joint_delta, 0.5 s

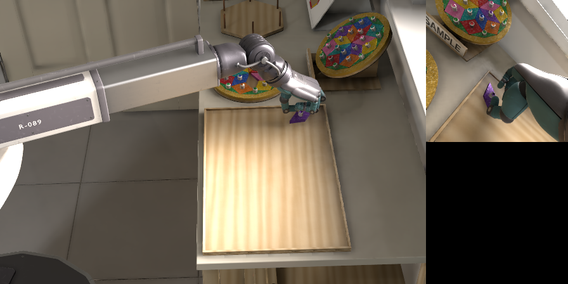R joints -33 90 228 -11 -54 18, 749 433 29, 1 0 -100, 95 31 1, 7, tips 18 29 104, 18 66 105, 6 36 86, -9 31 79, -18 32 70. Torso joints 511. Camera 874 -869 1154, -19 70 -68, 97 22 -4

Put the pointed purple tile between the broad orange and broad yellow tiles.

R500497501505499493499t500502500i500498500m500500499r500499498l500500501
